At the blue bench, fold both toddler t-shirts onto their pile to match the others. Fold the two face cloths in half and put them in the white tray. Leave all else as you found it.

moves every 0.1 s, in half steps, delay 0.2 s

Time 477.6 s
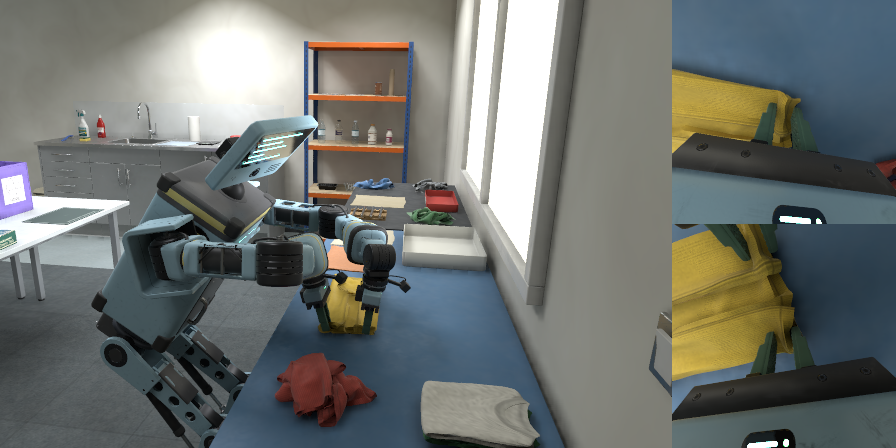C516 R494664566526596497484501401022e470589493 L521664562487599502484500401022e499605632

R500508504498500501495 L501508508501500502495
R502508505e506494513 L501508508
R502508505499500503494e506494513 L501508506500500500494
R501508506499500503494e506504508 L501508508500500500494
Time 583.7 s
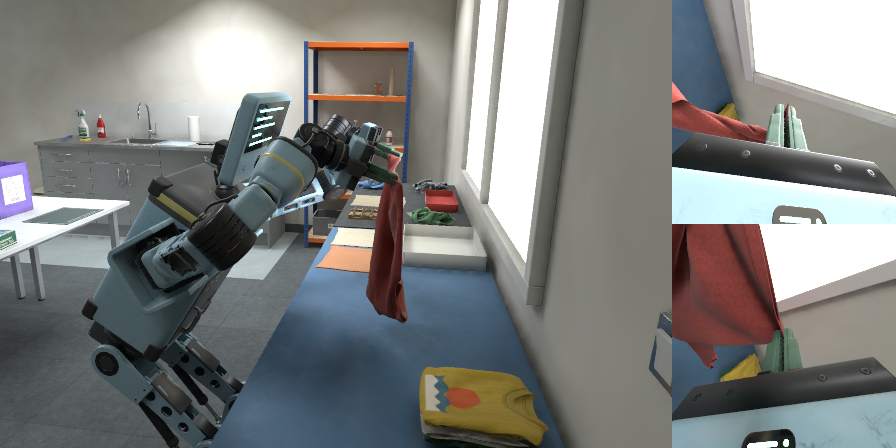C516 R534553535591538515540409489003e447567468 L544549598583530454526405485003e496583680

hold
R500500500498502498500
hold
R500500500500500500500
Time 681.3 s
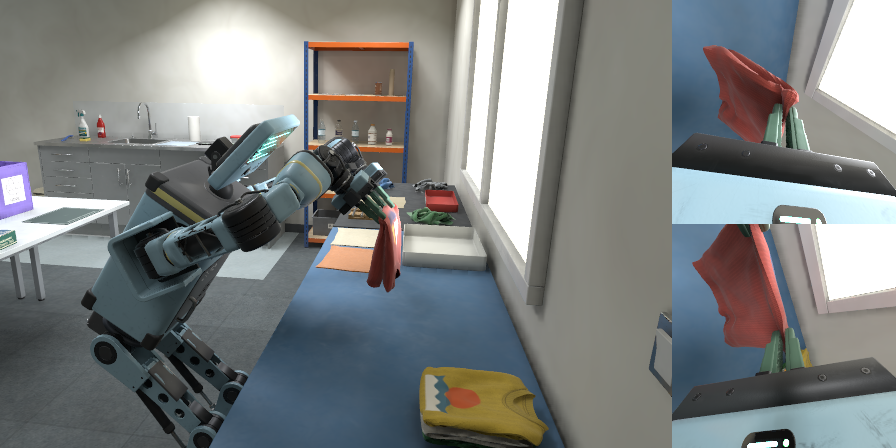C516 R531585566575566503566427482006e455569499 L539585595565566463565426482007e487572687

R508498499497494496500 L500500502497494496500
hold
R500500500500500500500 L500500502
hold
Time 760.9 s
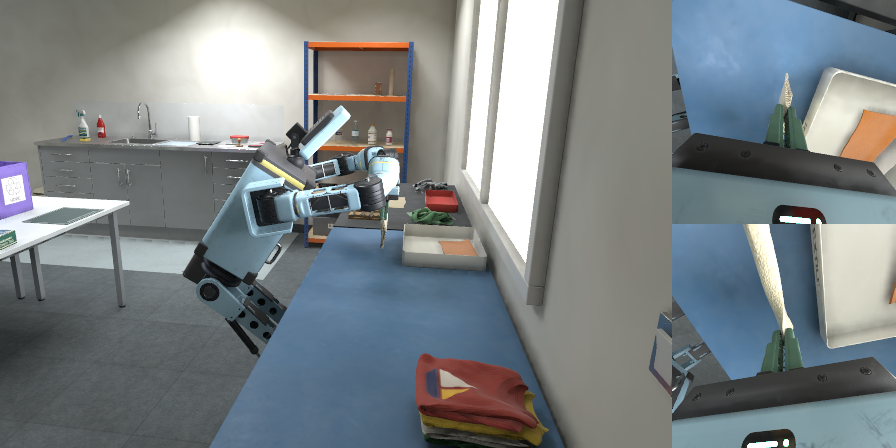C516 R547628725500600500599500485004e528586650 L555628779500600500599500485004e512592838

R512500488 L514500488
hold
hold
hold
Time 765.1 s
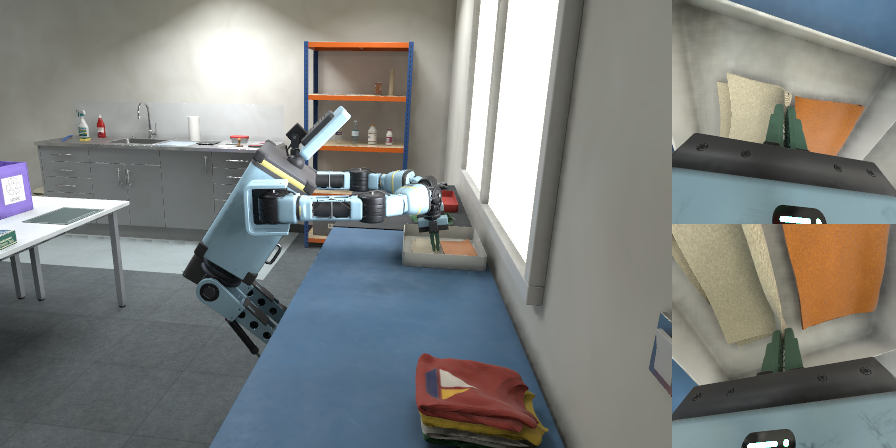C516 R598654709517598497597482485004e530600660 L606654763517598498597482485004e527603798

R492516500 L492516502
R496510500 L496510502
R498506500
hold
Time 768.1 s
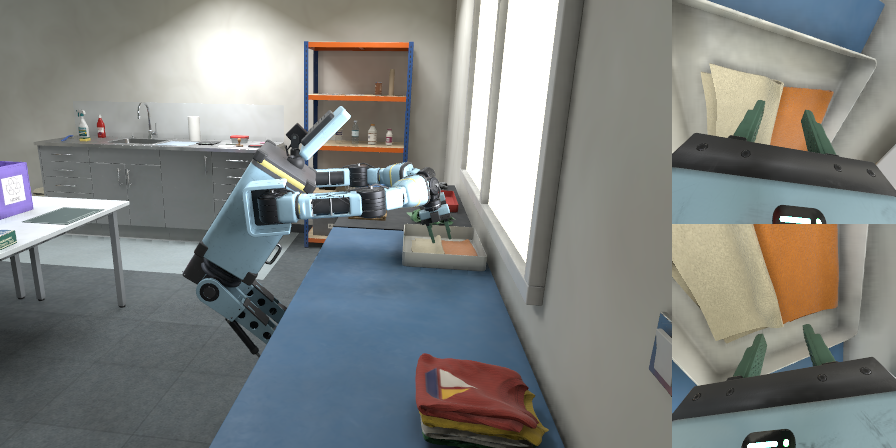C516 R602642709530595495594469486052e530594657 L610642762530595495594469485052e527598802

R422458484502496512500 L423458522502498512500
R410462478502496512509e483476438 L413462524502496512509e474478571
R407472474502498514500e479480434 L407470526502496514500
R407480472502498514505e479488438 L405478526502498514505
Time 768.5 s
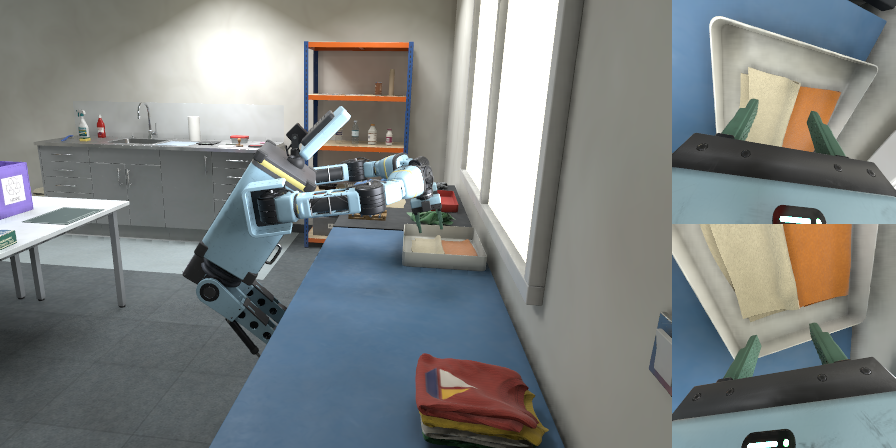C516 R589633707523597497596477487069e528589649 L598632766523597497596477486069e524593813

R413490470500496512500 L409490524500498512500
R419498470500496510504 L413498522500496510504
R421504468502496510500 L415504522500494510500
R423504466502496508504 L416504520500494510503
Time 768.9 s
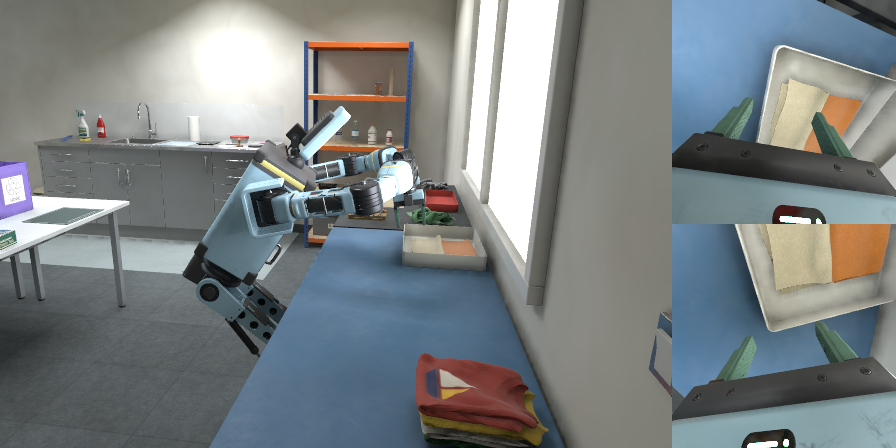C516 R569628701515599498598485489083e524586635 L578627771515599498598485488083e518590827

R423506464500494508500 L414506518500494508500
R423508462500494510503e471502449 L412506518500496508504e467500547
R425510458500494510500e467502447 L412510520502496510500
R425510456500494508504e463506445 L414512520502494510504
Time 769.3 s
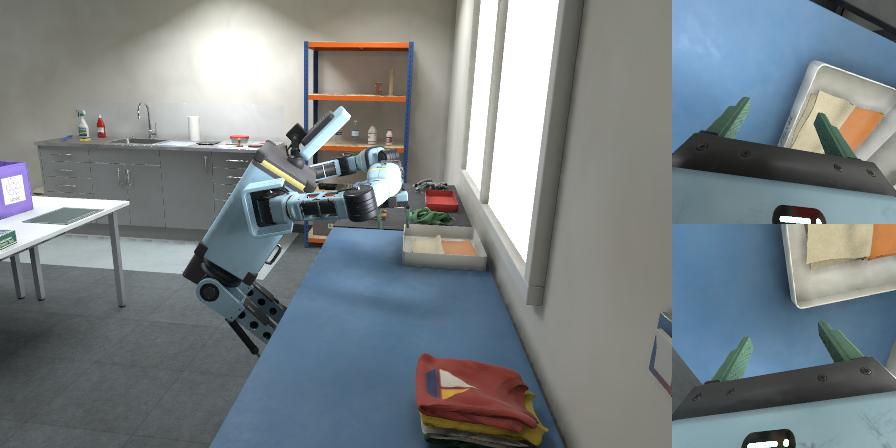C516 R552628693510600499599490492091e518588623 L559628776510600499599490492090e511592838

R425516454500496508500 L412516518500494508500
R429518454500496508500 L414516516500496508500
R443516463502496508500 L430514514500496508500
R461512473 L452512509
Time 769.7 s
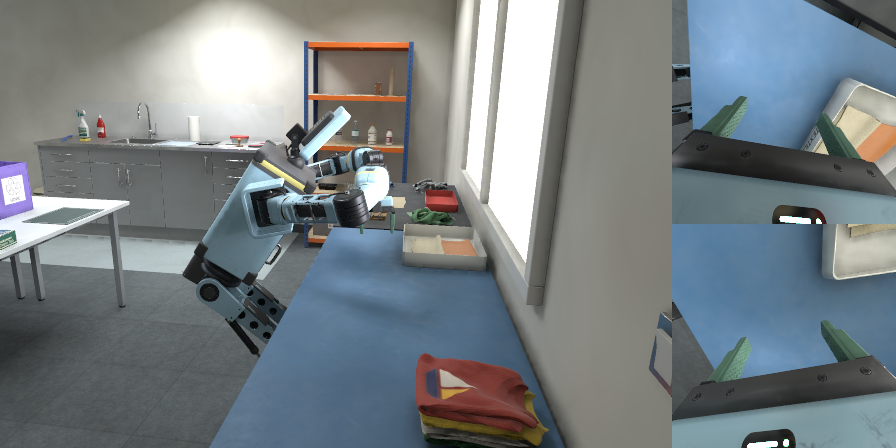C516 R536630684504600499600496496098e510589611 L540630780504600500600496496098e504593848

R482506486 L476508503500498504500
R494502496500500502503 L494504502
hold
hold
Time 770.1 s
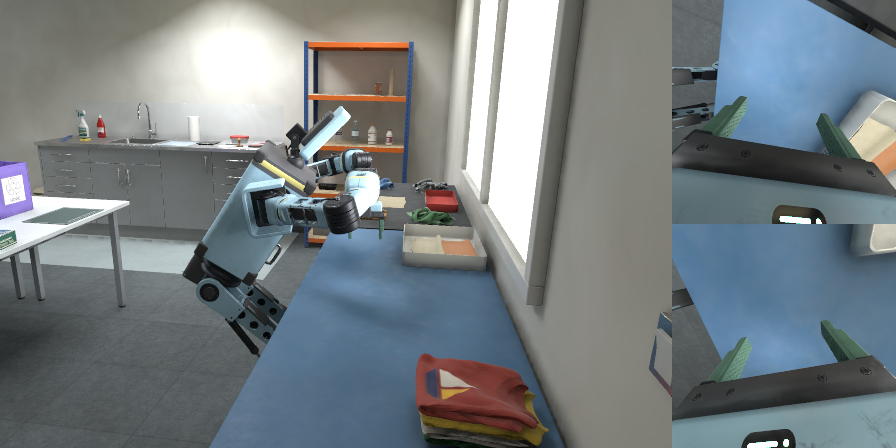C516 R527633677501600500600499498098e504591604 L529632783501600500600499498098e499594852

hold
R500500500498500500503
hold
hold
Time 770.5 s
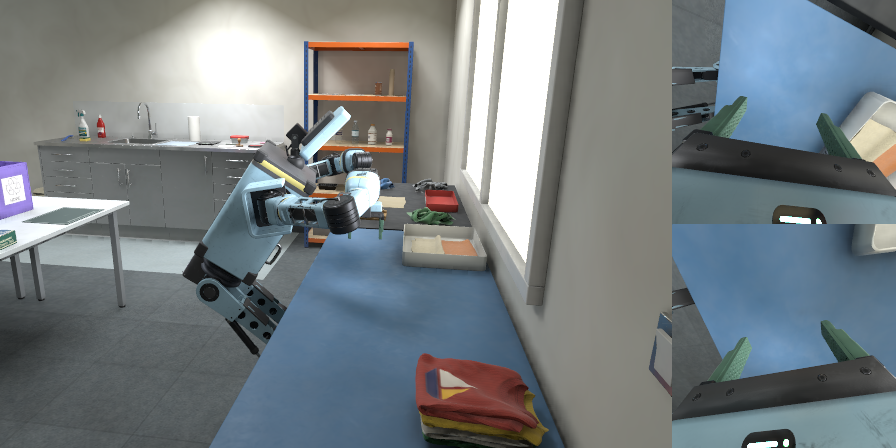C516 R527633677500600500600500498100e504591604 L528633783500600500600500499098e499594852

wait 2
E493498
E471490
E438478
E405465
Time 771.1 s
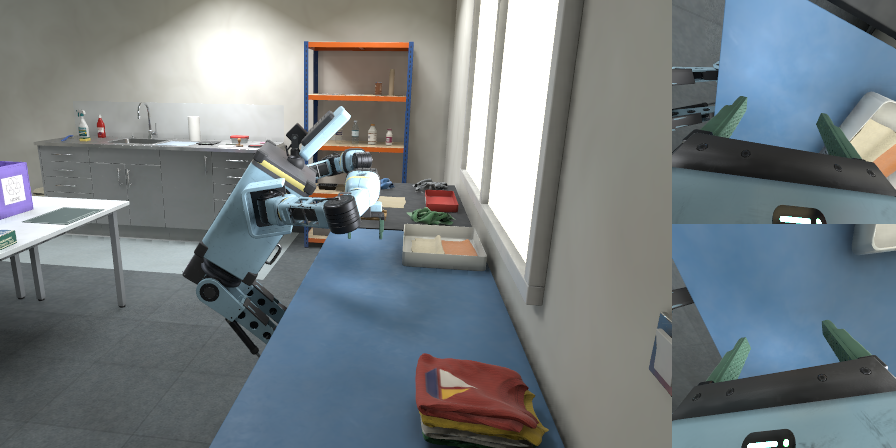C516 R527633677501600499600499498101e505591604 L528633783500600500600500499098e499594852

E379456
E367451
E368452
E385458
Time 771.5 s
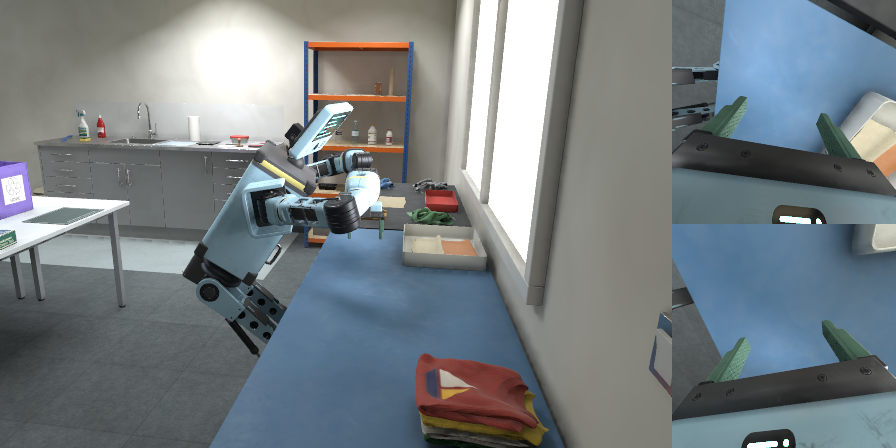C516 R527633677501600499600499498101e505591604 L528633783500600500600500499098e499594852

E413469
E449482
hold
hold
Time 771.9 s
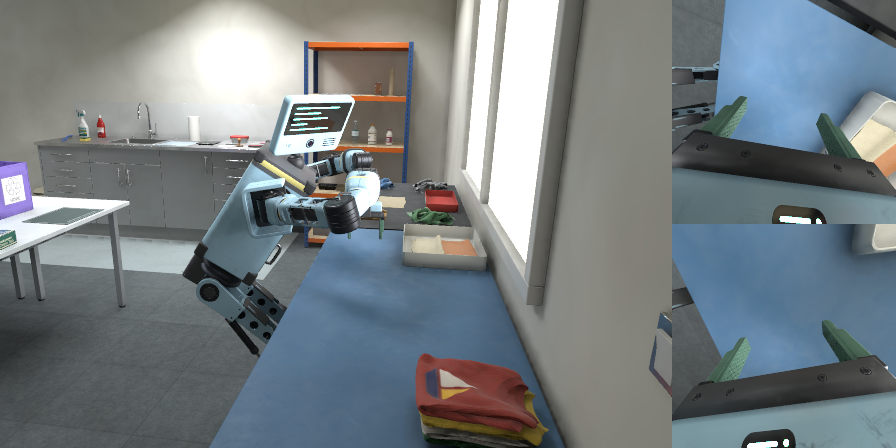C516 R527633677501600499600499498101e505591604 L528633783500600500600500499098e499594852

hold
hold
hold
hold
Re497492498
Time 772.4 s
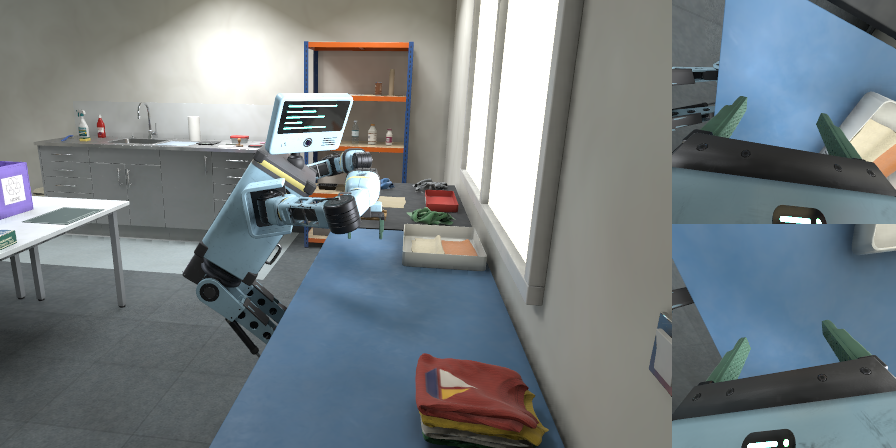C516 R527633677501600499600499498101e505591604 L528633783500600500600500499098e499594852

Re492476497
Re488462496
Re487458498
R502500501502498501500e486456499
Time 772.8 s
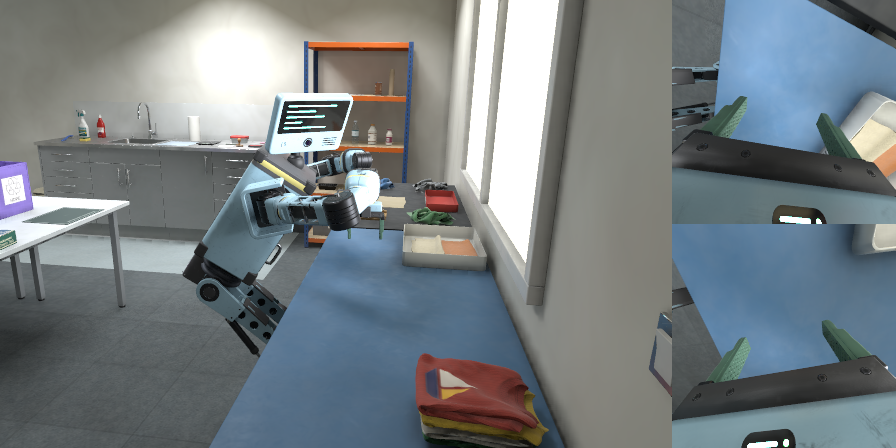C516 R527633677500600499600500498101e504589604 L528633783500600500600500499098e499594852

Re484454501
Re485454504
Re484452505
Re484452508
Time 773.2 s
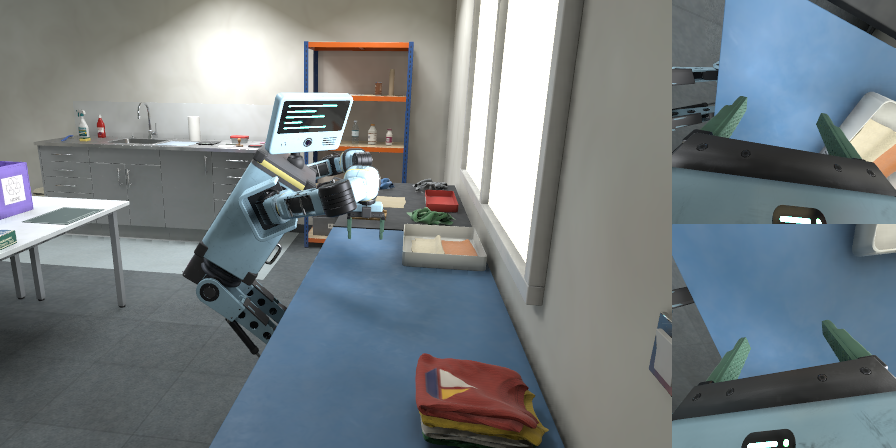C516 R527633677500600500600500499101e501579604 L528633783500600500600500499098e499594852

R499498502e485454511
Re483454513
R500500500501500498500e485462511
Re490476507
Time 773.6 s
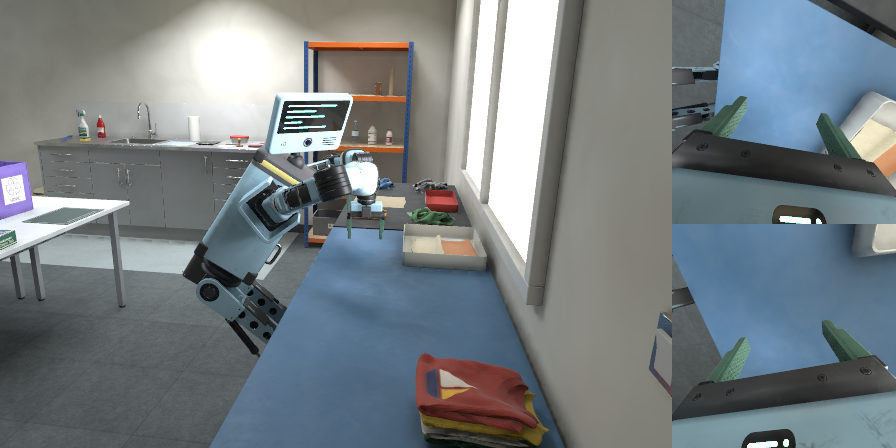C516 R527633677500600500600500499101e498569606 L528633783500600500600500499098e499594852

hold
hold
hold
hold
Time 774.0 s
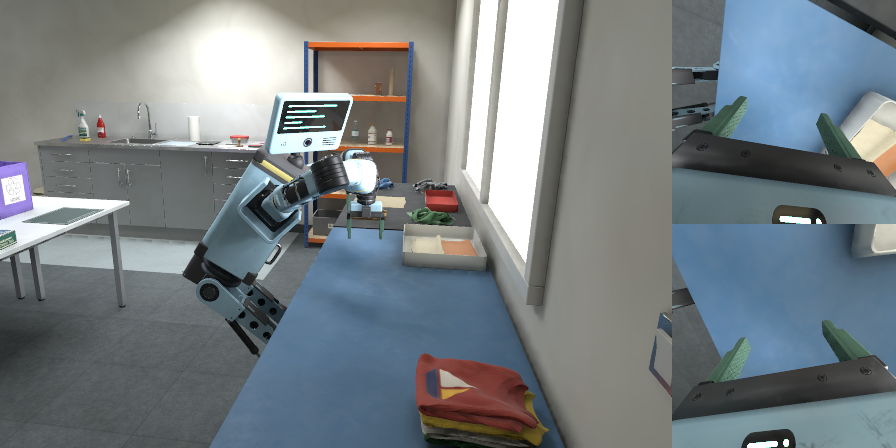C516 R527633677501600500600499499101e495563607 L528633783500600500600500499098e499594852

hold
hold
hold
hold
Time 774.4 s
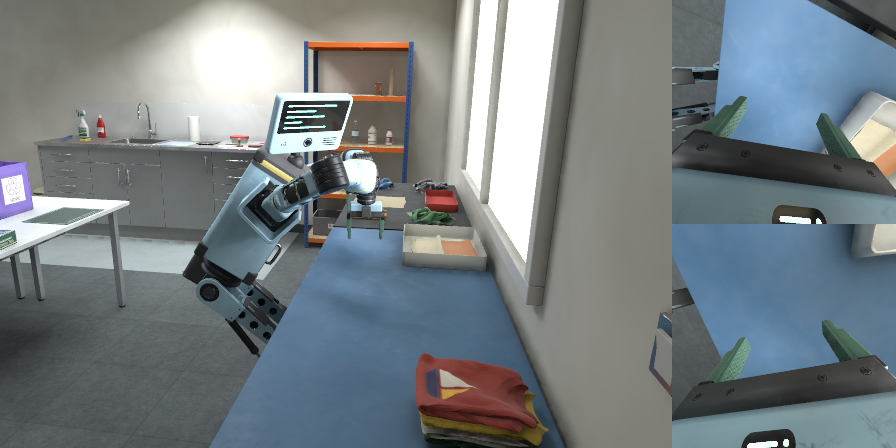C516 R527633677501600500600499499101e495563607 L528633783500600500600500499098e499594852

hold
hold
hold
hold
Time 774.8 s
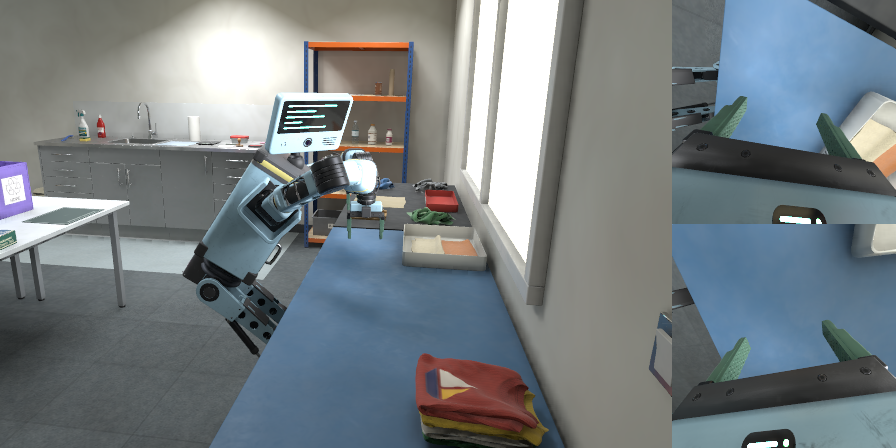C516 R527633677501600500600499499101e495563607 L528633783500600500600500499098e499594852

done
